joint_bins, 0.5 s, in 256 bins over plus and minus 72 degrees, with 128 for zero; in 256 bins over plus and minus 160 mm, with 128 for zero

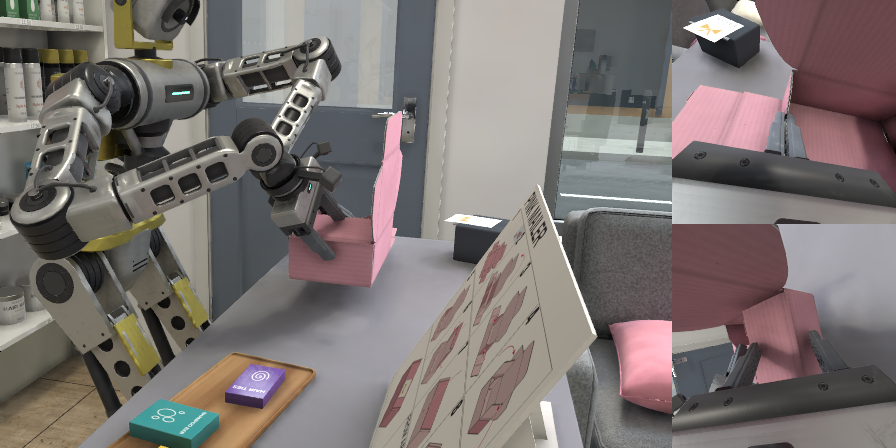R joints 30 54 -20 110 -98 72 39, 479 -222 125, 39 57 -72, 0 -78 -62, 68. L joints 106 -3 -128 109 -142 80 132, 477 -25 91, 85 0 -53, 0 -100 -1, 2. Torso joints 367. Base. Camera 705 -1183 392, -22 94 -25, 97 23 3

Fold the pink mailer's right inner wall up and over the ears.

144 123 107 135 98 147 140 119 128 128 128 128 128 128 128 0 128 128 128 128
